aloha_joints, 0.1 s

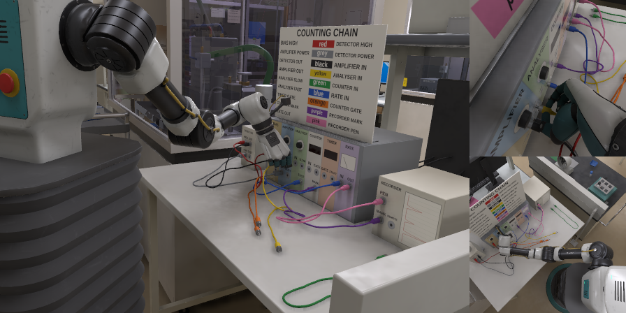R joints 47 1 48 -25 -85 142, 647 -332 891, 61 0 -80, -55 -72 -42, 3, tips 19 32 107, 18 55 109, 7 45 63, -10 43 56, -22 41 51. Torso joints 380. Base. Camera -589 -635 1266, 90 34 -27, 37 -93 3
[0.825, 0.015, 0.846, -0.437, -1.484, 2.475, 0.03, 0.019, 0.032, 0.107, 0.018, 0.055, 0.109, 0.007, 0.045, 0.063, -0.010, 0.043, 0.056, -0.022, 0.041, 0.051, 0.380, 0.000, 0.000, 0.000]

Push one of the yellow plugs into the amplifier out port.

[0.840, 0.020, 0.825, -0.435, -1.475, 2.476, 0.00, 0.019, 0.038, 0.103, 0.021, 0.044, 0.102, 0.007, 0.045, 0.063, -0.010, 0.043, 0.056, -0.021, 0.041, 0.051, 0.380, 0.000, 0.000, 0.001]
